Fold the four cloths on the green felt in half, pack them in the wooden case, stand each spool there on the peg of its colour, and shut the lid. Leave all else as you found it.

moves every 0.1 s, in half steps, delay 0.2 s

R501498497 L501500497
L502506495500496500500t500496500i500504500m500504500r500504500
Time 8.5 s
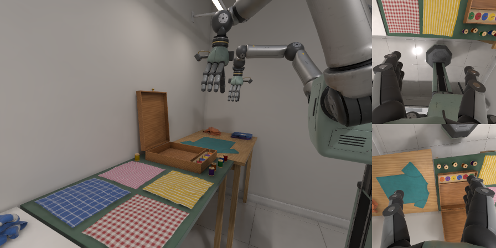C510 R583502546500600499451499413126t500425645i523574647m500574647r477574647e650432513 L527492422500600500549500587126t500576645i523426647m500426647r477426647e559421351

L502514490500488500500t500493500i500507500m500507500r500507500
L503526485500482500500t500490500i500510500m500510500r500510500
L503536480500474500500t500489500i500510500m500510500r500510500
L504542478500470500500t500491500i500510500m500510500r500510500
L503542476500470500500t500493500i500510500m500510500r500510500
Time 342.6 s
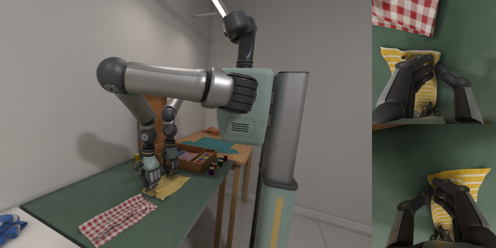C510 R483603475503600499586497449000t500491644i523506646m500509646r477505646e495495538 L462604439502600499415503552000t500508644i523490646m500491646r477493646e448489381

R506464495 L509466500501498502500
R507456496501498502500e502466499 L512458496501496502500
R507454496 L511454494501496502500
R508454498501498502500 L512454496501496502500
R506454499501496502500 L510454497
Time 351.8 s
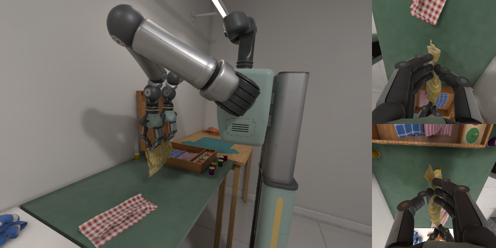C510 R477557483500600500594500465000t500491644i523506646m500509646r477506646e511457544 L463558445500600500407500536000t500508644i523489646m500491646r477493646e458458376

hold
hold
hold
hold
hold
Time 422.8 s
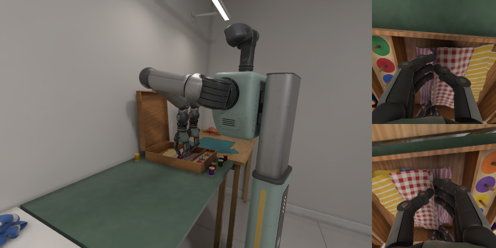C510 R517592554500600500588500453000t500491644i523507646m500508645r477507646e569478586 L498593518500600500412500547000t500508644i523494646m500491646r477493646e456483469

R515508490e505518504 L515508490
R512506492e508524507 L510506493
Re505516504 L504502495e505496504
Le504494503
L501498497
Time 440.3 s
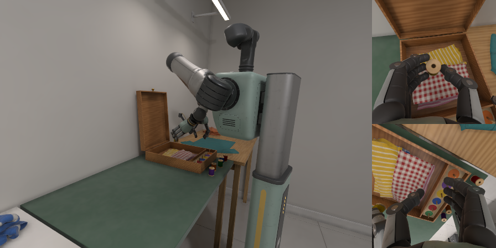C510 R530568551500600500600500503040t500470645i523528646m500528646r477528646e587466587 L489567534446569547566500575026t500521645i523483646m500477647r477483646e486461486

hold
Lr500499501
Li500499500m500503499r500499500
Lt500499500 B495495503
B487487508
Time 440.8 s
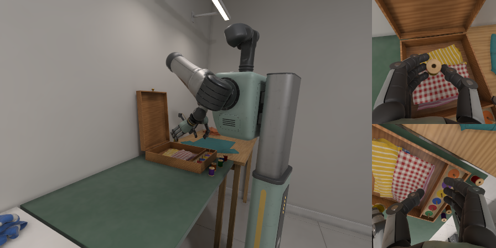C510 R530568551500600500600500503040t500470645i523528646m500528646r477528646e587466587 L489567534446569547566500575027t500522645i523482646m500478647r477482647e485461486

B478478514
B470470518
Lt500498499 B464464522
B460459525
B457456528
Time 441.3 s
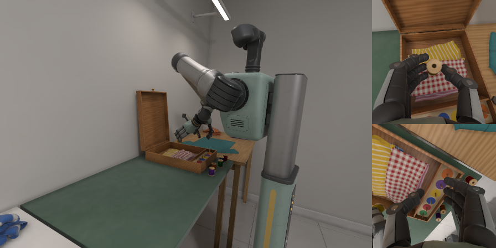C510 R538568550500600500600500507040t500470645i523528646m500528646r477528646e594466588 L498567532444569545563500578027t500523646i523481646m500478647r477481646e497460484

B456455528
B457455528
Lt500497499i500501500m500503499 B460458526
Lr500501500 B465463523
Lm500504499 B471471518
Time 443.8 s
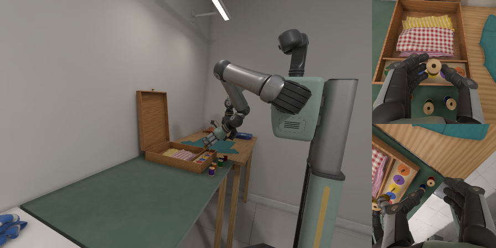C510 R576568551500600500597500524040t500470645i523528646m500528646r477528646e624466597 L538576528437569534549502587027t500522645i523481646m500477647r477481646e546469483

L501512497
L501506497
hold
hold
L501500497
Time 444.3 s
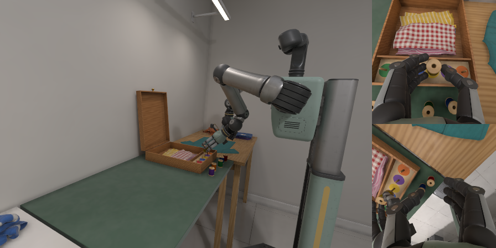C510 R576568551500600500597500524040t500470645i523528646m500528646r477528646e624466597 L538580528437569534549502587027t500522645i523481646m500477647r477481646e546472484

L498500496
L496504497
L498506496
L501506497
L501506497
L501508497
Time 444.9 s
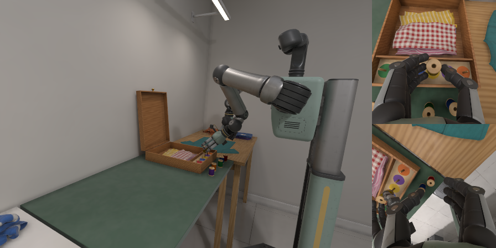C510 R576568550500600500597500524040t500470645i523528646m500528646r477528646e624466597 L537582528437569534549502587027t500522645i523481646m500477647r477481646e546473484

L501508497
L501506497
L501506497
L501504497
L501502497
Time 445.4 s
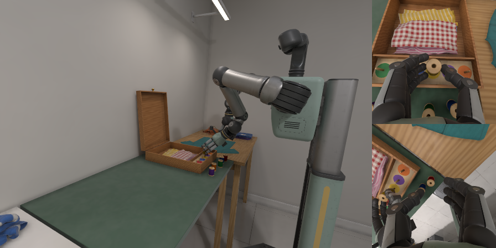C510 R576568551500600500597500524040t500470645i523528646m500528646r477528646e624466597 L537584528437569534549502587027t500522645i523481646m500477647r477481646e546475485

hold
hold
hold
L501500497
L501504497
L501506497
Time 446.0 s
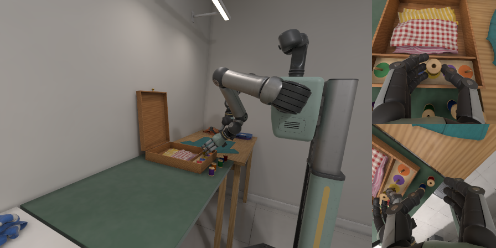C510 R576568550500600500597500524040t500470645i523528646m500528646r477528646e624466597 L537585528437569534549502587027t500522645i523481646m500477647r477481646e546475485

L501508497e489518497
L501508497e484528495
L501508497e483524493
L501508497
L501506497
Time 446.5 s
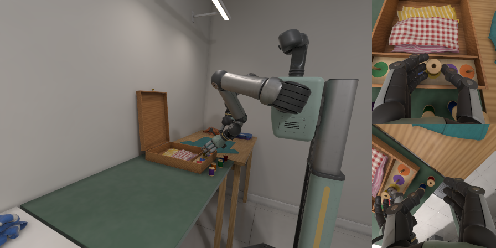C510 R576568551500600500597500524040t500470645i523528646m500528646r477528646e624466597 L537587528437569534549502587027t500522645i523481646m500477647r477481646e544479484

L504504498
L503502496
hold
L501500497
hold
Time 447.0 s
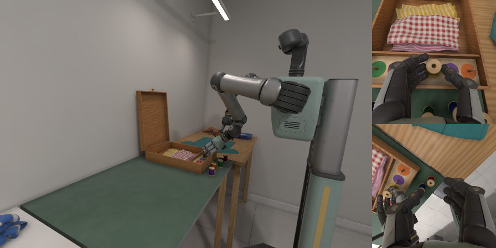C510 R576568551500600500597500524040t500470645i523528646m500528646r477528646e624466597 L537589528437569534549502587027t500522645i523481646m500477647r477481646e543481484

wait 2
Lt500499500m500501500
Lt500501500m500499500
Li500499500r500499500
Lt500502500i500498500m500499500r500498500
Li500498500m500499500r500498500
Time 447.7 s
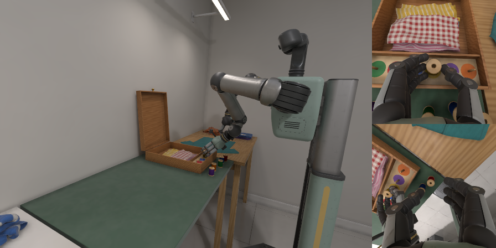C510 R576568551500600500597500524040t500470645i523528646m500528646r477528646e624466597 L537589528437569534549502587028t500523645i523481646m500477647r477481646e543481485

Lt500503500i500496500m500497500r500496500
Lt500506500i500494500m500495500r500493500
Lt500505500i500494500m500496500
Lm500499499
hold
hold
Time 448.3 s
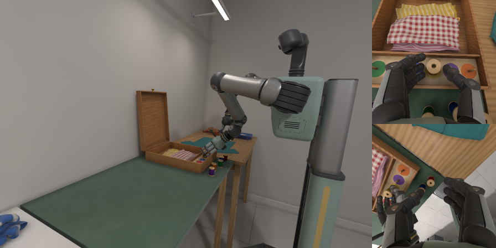C510 R576568550500600500597500524040t500470645i523528646m500528646r477528646e624466597 L537589528437569534549502587039t500529645i523474646m500472647r477474647e543481485

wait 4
R501504493 L508482494m500499500r500499500
R498510488 L514462488499500498500
R498516483 L518444479496498493500e500446482
R496520479 L521434471495494487500e500420470
R496520479 L521440462495490482500e490426458
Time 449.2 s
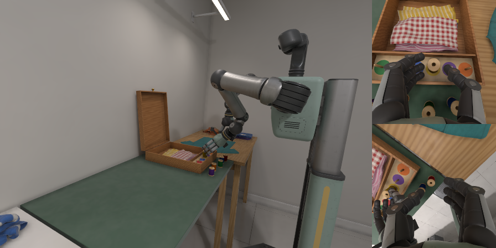C510 R575570549500600500597500524040t500470645i523528646m500528646r477528646e622467596 L540582526438571533548502588040t500529645i523473646m500472646r477472647e543475483

R497522481 L515452454494486480500e487434453
R498522483 L505466448493484479500e488440450
R497522486 L498474445492482480500
R499522485 L493478438492480480500
R497524486 L486482430494478480500
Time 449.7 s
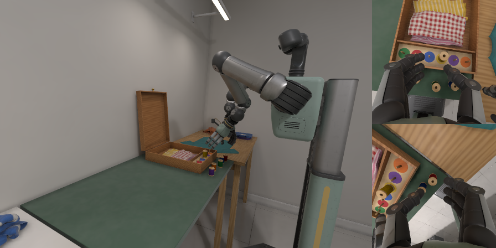C510 R574576545500600500597500524040t500470645i523528646m500528646r477528646e616469595 L543571515448582523538499592040t500529645i523473646m500472646r477472647e542459473

R498524488 L482486426494480480500
R499522489 L481488424494480480500
R501522493 L481490424494478480500e460492410
R502522495 L482494426493478479500
R503524496 L482496426494478480500e457516400
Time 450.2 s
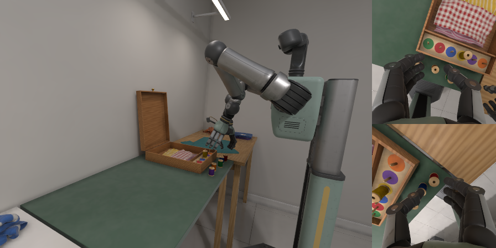C510 R574583542500600500597500524040t500470645i523528646m500528646r477528646e611474594 L539567496461592509519498598040t500529645i523473646m500472646r477472647e530454452

R501526497 L480498427497478481500e463522398
R499526498 L480500427500478482500e473520395
R502524499 L480500427501478484500e483516394
R502524499 L481500424500478482500e490518390
R504524498 L481500429500478482500e496524392
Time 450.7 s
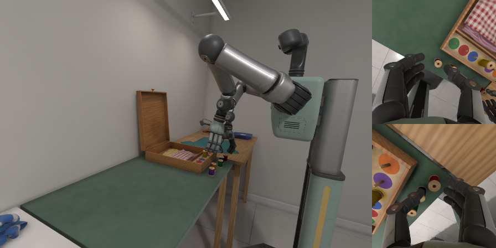C510 R574591542500600500597500524040t500470645i523528646m500528646r477528646e608480593 L534567474480598501495498600040t500529645i523473646m500472646r477472647e521457418

R502522499 L482502435501480484500e505522405
R502520499 L485502445501484488500e508524424
R503514501 L488502459500488491500e507518444
R503508501 L492502471499490494500
R503504501 L497500486
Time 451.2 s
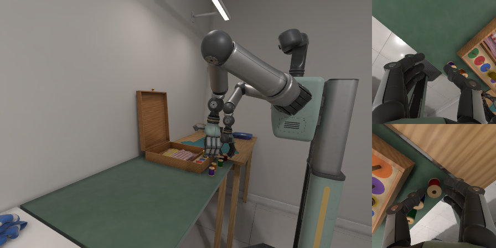C510 R574597541500600500597500524040t500470645i523528646m500528646r477528646e607483593 L530568458493600500480499598040t500529645i523473646m500472646r477472647e521462396

hold
L503498501500500500500
hold
Rt500502500i500499500m500499500r500499500
R502500499t500505500i500496500m500496500r500495500 L502498499
R500502500
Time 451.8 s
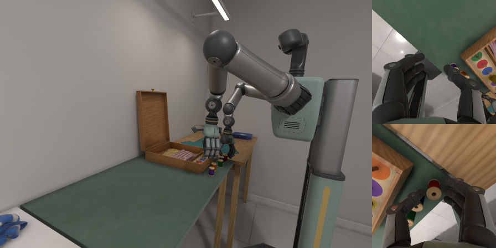C510 R574598542500600500597500524040t500470645i523528646m500528646r477528646e607484593 L529568455495600499476500597040t500529645i523473646m500472646r477472647e522464391

Rt500505500i500496500m500496500r500495500
Rt500505500i500496500m500496500r500495500
Ri500496500m500496500
Rt500501500i500500501m500500501r500499500
Rt500505498i500499499m500498499r500499499
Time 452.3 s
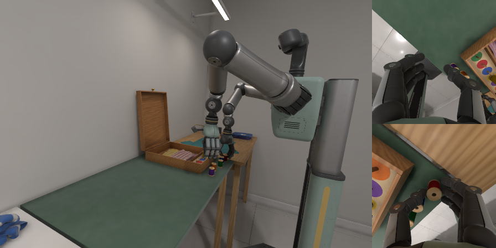C510 R573598542500600500597500524028t500477645i523523646m500523646r477521646e607485593 L529568455495600499476500597040t500529645i523473646m500472646r477472647e522464391

Rt500510497i500497499m500495499r500496499
Rt500511496i500495499m500493498r500495499
Rt500511497i500495499m500491498r500495499
Rt500509497m500490497
Rt500506499m500491498
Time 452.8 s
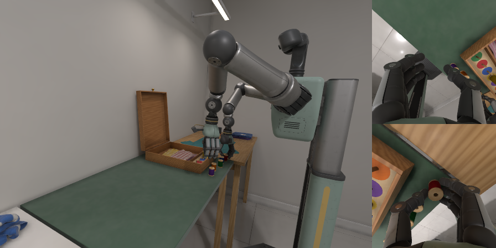C510 R573598542500600500597500524025t500481644i523519645m500524647r477517645e607485593 L529568455495600499476500597040t500529645i523473646m500472646r477472647e522464391

R503496501t500502500i500501501m500493499r500501501
R503482501t500501500i500502501r500502501
R502462499t500501500i500503501m500494498r500503501
R498442496500504500500t500499500m500495498e509458495
R495428496500508500500i500502500r500502500
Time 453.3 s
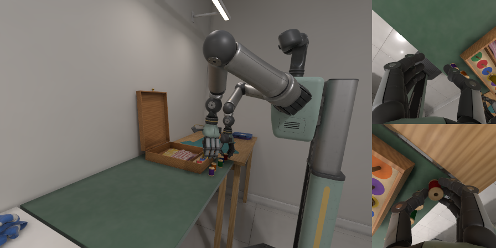C510 R574595542500600500597500524026t500480644i523518646m500524648r477516646e607484593 L529568455495600499476500597040t500529645i523473646m500472646r477472647e522464391

R488426490500510500500m500496499
R484436486500512500500m500496499
R476456479499516498500t500504499m500495499
R467470475501522497500t500506499i500499500m500494499r500499500
R455478465502526499500t500507498i500498500r500498500
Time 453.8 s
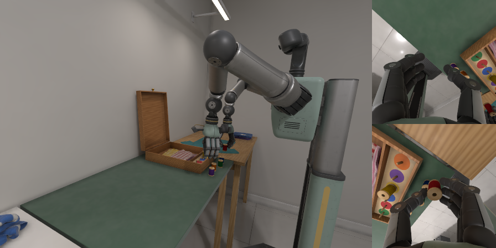C510 R570578539500600500599500515027t500478645i523520646m500523647r477518646e610472592 L529568455495600499476500597040t500529645i523473646m500472646r477472647e522464391

R446482456500526500500t500506498
R438484451500524500500t500504499i500499500r500499500e446494452
R436488450500524500500t500502499i500501500m500495498r500501500e446494447
R435490448499526503500t500501500m500495499
R438494451501524502500t500501500
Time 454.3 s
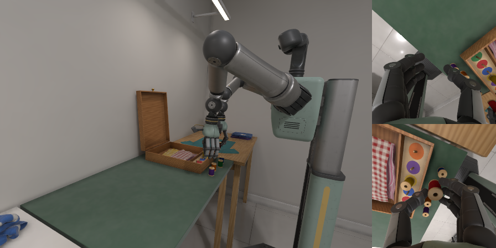C510 R556573528501600500600499492026t500480645i523519646m500523647r477517646e598469582 L529568455495600499476500597040t500529645i523473646m500472646r477472647e522464391

R439498455501524502500t500501500i500501500m500496499r500501500
R442502458498522501500t500501500
R444506461498522501500
R445510463501522502500i500501500m500497499
R451512467501518502500i500501501r500501501
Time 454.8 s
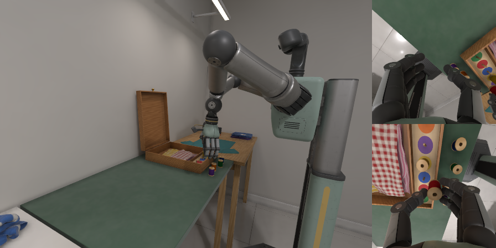C510 R538572515501600500595499469027t500479645i523520646m500523647r477518646e585472567 L529568455495600499476500597040t500529645i523473646m500472646r477472647e522464391

R460512471501514502500
R472510481501512502500
R480506488498508501500
R491502496498504501500
hold
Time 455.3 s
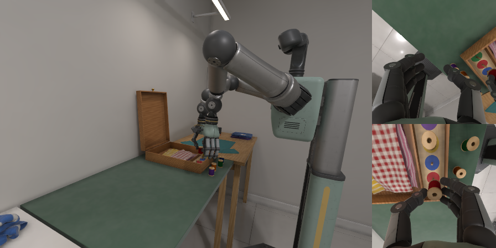C510 R526576507501600501589500455027t500478645i523521647m500523647r477519647e577477555 L529568455495600499476500597040t500529645i523473646m500472646r477472647e522464391

hold
hold
R502498499
hold
hold
R505502502
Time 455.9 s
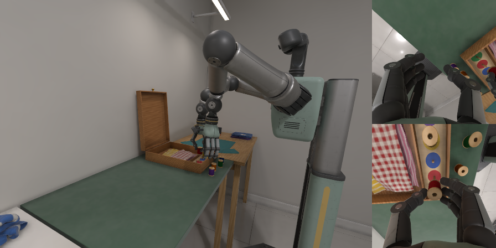C510 R525576506500600500589500454027t500478645i523521647m500523647r477519647e576478554 L529568455495600499476500597040t500529645i523473646m500472646r477472647e522464391

R506506503t500501500
R505510506
R505510504
R504510503
R504510503
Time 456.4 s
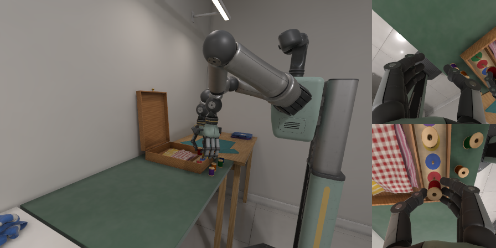C510 R526578507500600500589500454027t500478646i523521647m500523647r477519647e576478554 L529568455495600499476500597040t500529645i523473646m500472646r477472647e522464391

R503510501
R503510501
R503510501
R503510501
R503510501
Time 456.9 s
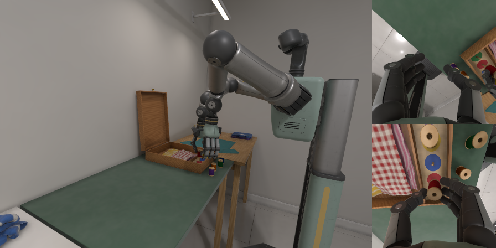C510 R526581507500600500589500454027t500478646i523521647m500523647r477519647e576480554 L529568455495600499476500597040t500529645i523473646m500472646r477472647e522464391

R504508500
R504504500
R503500501
Re498492492
hold
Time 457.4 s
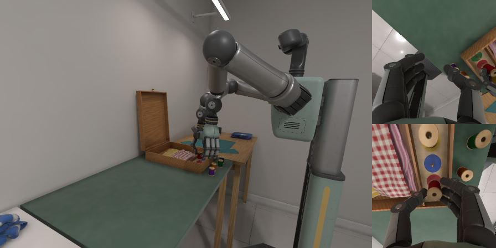C510 R526584507500600500589500454027t500478646i523521647m500523647r477519647e575482554 L529568455495600499476500597040t500529645i523473646m500472646r477472647e522464391

hold
hold
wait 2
R504498503
hold
R504498503
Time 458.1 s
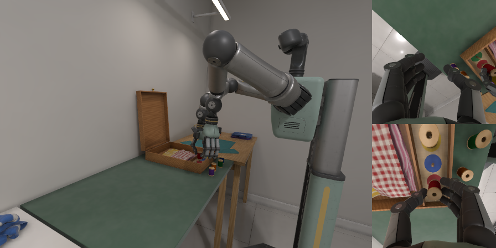C510 R526584507500600500589500454027t500478646i523521647m500523647r477519647e575481553 L529568455495600499476500597040t500529645i523473646m500472646r477472647e522464391

hold
hold
R503500501
R503504501
R504508500
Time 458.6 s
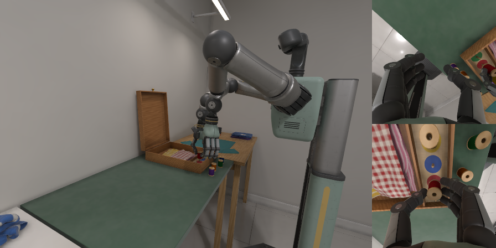C510 R526584508500600500589500454027t500478646i523521647m500523647r477519647e575481554 L529568455495600499476500597040t500529645i523473646m500472646r477472647e522464391

R504508500
R503508501
R503508501
R503508501
R503506501
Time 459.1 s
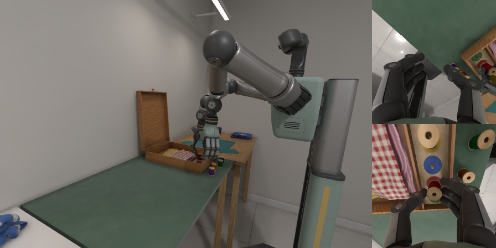C510 R526586508500600500589500454027t500478646i523521647m500523647r477519647e575482554 L529568455495600499476500597040t500529645i523473646m500472646r477472647e522464391

R503504501
R503502501
hold
R503500501
hold
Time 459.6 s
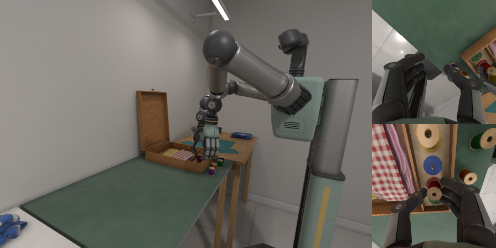C510 R526588508500600500589500454027t500478646i523521647m500523647r477519647e575484554 L529568455495600499476500597040t500529645i523473646m500472646r477472647e522464391

hold
Rm500498500
Rt500501500m500499500
Rt500499500m500501500
Ri500501500r500501500
Rt500498500i500502500m500501500r500502500
Rm500501500
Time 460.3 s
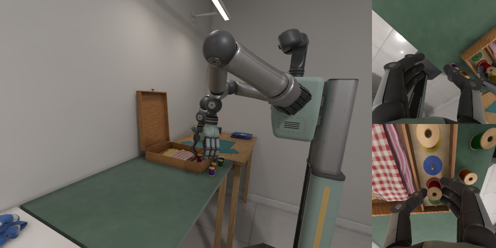C510 R526588508500600500589500454029t500477646i523521647m500523647r477519647e575484554 L529568455495600499476500597040t500529645i523473646m500472646r477472647e522464391

Rt500497500i500504500m500503500r500504500
Rt500493500i500506500m500506500r500507500
Rr500507500
Rt500496500i500503500m500502500
Rt500499499
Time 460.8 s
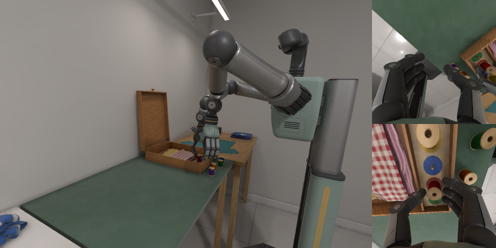C510 R526588508500600500589500454039t500472646i523527647m500528647r477526647e575484554 L529568455495600499476500597040t500529645i523473646m500472646r477472647e522464391

hold
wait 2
R503480501
R504460500
R520444503500492500500
R536442508500482500500
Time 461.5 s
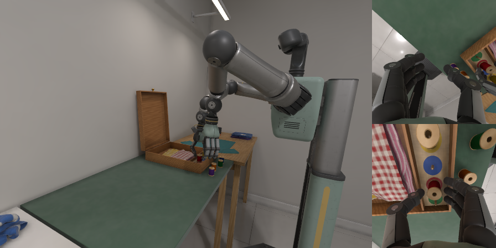C510 R526587508500600500589500454040t500471645i523528647m500529647r477528647e575483554 L529568455495600499476500597040t500529645i523473646m500472646r477472647e522464391

R543460514500476500500
R545482517500474500500
R544496520500472500500
R542498521500472500500
R541498524500472500500
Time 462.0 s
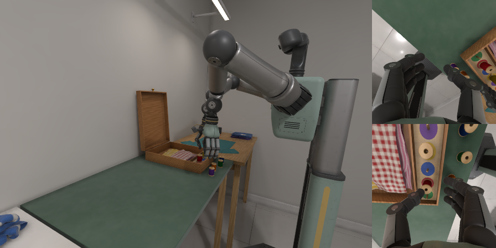C510 R535576510500600500595500469040t500471645i523528647m500529647r477528647e580474561 L529568455495600499476500597040t500529645i523473646m500472646r477472647e522464391

R542498525500472500500
R544498524499470498500
R542498525499472498500
R541498526500472500500
R541500526500472500500
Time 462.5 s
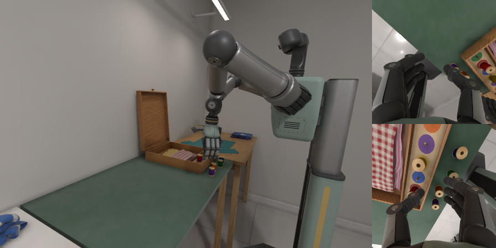C510 R546575517500600500600500497040t500471645i523528647m500529647r477528647e587471569 L529568455495600499476500597040t500529645i523473646m500472646r477472647e522464391

R541502526500472500500
R542508528500472500500
R540520529500472500500e521500523
R540530529500474500500
R536532526500476500500
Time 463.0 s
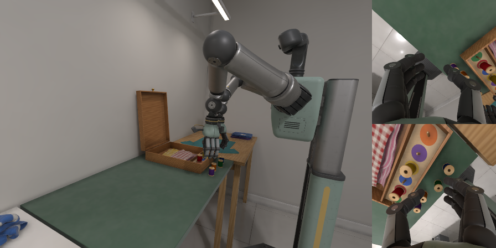C510 R556576524500600500597500524040t500471645i523528647m500529647r477528647e594470578 L529568455495600499476500597040t500529645i523473646m500472646r477472647e522464391

R532532522500478500500
R523524518500484500500
R518516513500490500500
R512508505
hold
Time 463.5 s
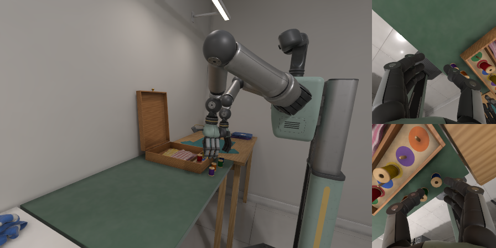C510 R564585531500600500590500544040t500471645i523528647m500529647r477528647e598473583 L529568455495600499476500597040t500529645i523473646m500472646r477472647e522464391

hold
hold
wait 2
R500498500
hold
hold
